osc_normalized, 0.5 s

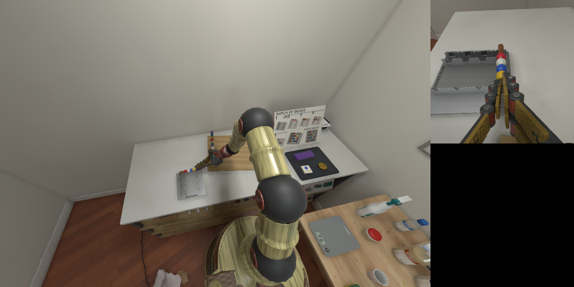R 555 193 888, -1 81 -58, 100 2 1, 2. Base. Head -11 51. Camera 56 177 1745, 62 -12 -78, -19 -98 0

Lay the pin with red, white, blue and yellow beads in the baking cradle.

[-0.006, -0.003, -0.005, 0.009, 0.000, -0.004, 1.00, 0.000, 0.000, 0.000, 0.000, 0.000]
